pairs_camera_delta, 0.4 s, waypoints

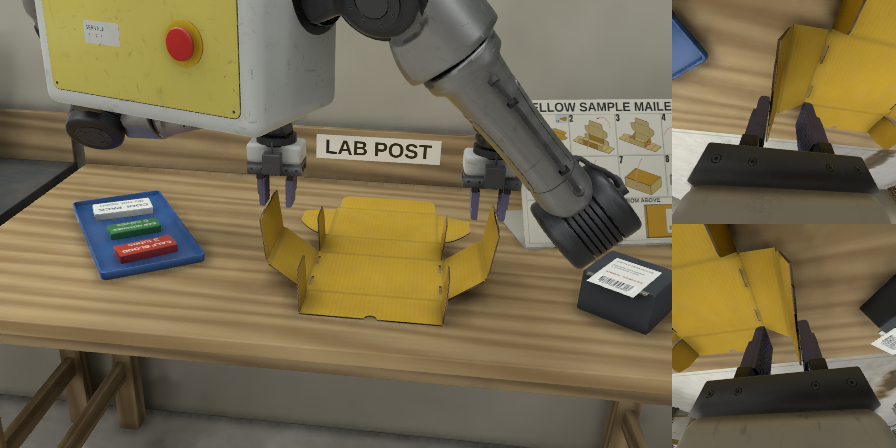R 260 -24 1207, -2 91 41, 99 6 -8, 34. L -104 -49 1247, -2 91 40, 99 7 -12, 35. Base. Camera 608, 2 -91 -41

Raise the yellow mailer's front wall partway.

R: position x=-24 y=-9 z=-47 rotation rx=+4.7 ry=-25.6 rz=-11.5 grip=-14 | L: position x=+52 y=-23 z=-18 rotation rx=-0.7 ry=+24.7 rz=+11.5 grip=+48 | base forward=+0 left=+0 turn_left=+0.0
